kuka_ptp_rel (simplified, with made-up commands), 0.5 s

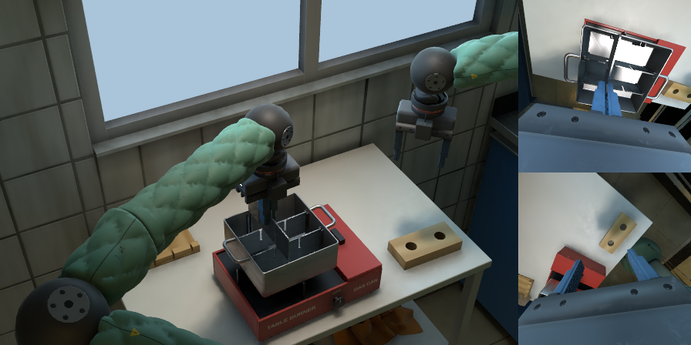R joints 132 30 -122 108 -57 73 -80, 705 -69 1063, 0 0 -100, -61 -79 0, 80. L joints 126 56 -115 116 110 -87 64, 668 281 1046, 0 0 -100, 14 -99 0, 2. Torso joints 538. Camera -254 630 1985, 72 -26 -64, -35 -94 -1

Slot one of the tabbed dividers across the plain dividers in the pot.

L: PTP_REL {A1 -0.91, A2 0.14, A3 -0.18, A4 0.43, A5 -0.91, A6 0.74, A7 0.29}
L: GRIP(0.1)
